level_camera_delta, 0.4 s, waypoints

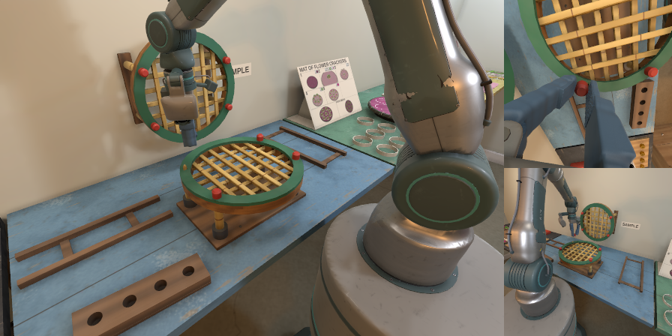R -159 299 595, 2 100 0, 17 0 -98, 20. Base. Camera 516, 0 54 84, 100 0 0

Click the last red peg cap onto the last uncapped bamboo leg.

R477518493500500501491 B500500500
